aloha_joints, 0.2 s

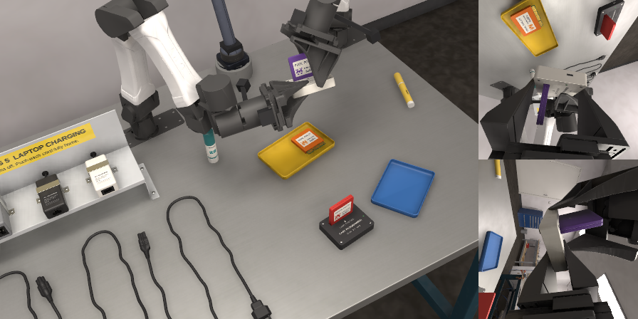R joints 20 9 139 -69 37 77, 367 -19 206, 28 95 11, -39 1 92, 18. L joints 41 7 82 60 70 -70, 361 17 212, 15 -57 -80, 86 -32 39, 74. Camera 1064 -492 918, -62 27 -73, 50 86 -11
[0.712, 0.121, 1.431, 1.041, 1.229, -1.224, 0.98, 0.341, 0.160, 2.423, -1.200, 0.638, 1.337, 0.24]

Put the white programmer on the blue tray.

[0.709, 0.121, 1.439, 1.030, 1.229, -1.225, 0.98, 0.341, 0.160, 2.423, -1.200, 0.638, 1.337, 0.11]
